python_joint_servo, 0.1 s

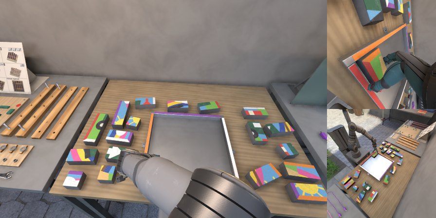R joints -102 18 -45 127 -26 48 65, 277 203 49, -23 -44 -87, 97 0 -26, 69, tips 13 -1 104, 18 81 105, 3 80 106. Torso joints 495. Base. Camera 20 165 669, 70 5 -71, 7 -100 0
arm.servo_j([-1.776, 0.316, -0.780, 2.221, -0.445, 0.842, 1.131])
arm.gripper.move(0.069)
arm.move_thumb(0.013, -0.001, 0.104)
arm.move_index(0.018, 0.081, 0.105)
arm.move_middle(0.003, 0.080, 0.106)
torso.move(0.495)
base.move(0.000, 0.000, 0.000)

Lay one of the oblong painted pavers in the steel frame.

arm.servo_j([-1.798, 0.301, -0.777, 2.234, -0.452, 0.856, 1.158])
arm.gripper.move(0.065)
arm.move_thumb(0.013, 0.000, 0.104)
arm.move_index(0.018, 0.077, 0.105)
arm.move_middle(0.003, 0.079, 0.105)
